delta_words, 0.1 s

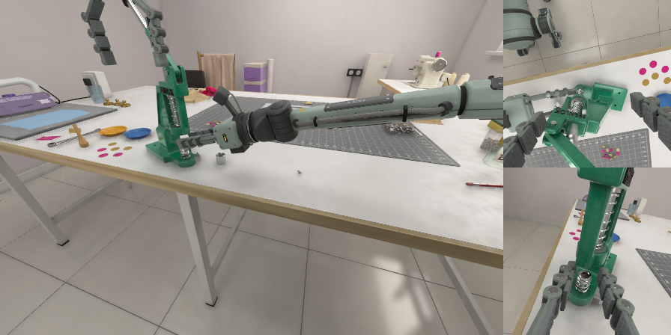R -155 194 442, -87 31 38, 40 0 92, 33. L -227 28 418, 0 100 0, -95 0 31, 116. Camera 270, 0 53 85, 100 0 0

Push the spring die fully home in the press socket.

R right 21 up 9 near 9 tipaway 0 open 7 L right 0
